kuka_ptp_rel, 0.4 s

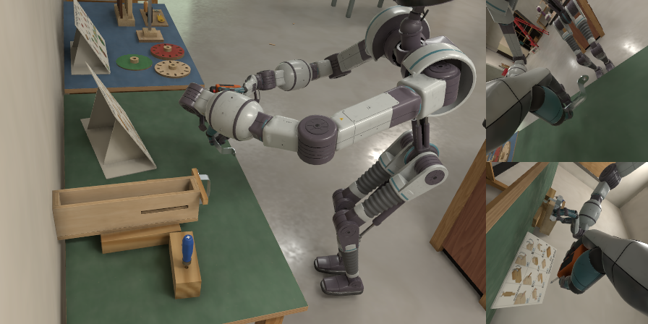R joints 28 50 -24 112 -12 10 -17, 724 -224 976, 100 9 -2, -8 97 24, 35, tips 21 32 153, 30 88 155, 6 88 154. L joints 95 28 -80 68 115 -94 -124, 747 72 918, 9 -25 -96, 93 36 0, 2, tips 22 -46 153, 30 -68 155, 6 -69 154. Torso joints 488. Base. Camera 871 1479 1888, -13 -79 -60, -99 7 13

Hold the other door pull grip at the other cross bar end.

R: PTP_REL {A1 -0.08, A2 0.00, A3 0.11, A4 -0.05, A5 0.04, A6 0.12, A7 0.00}
R: GRIP(20.7)
L: PTP_REL {A1 0.02, A2 -0.06, A3 -0.02, A4 0.00, A5 -0.02, A6 0.01, A7 0.08}
L: GRIP(0.0)
SET_base({forward -33.8, left 60.5, turn_left 4.63})
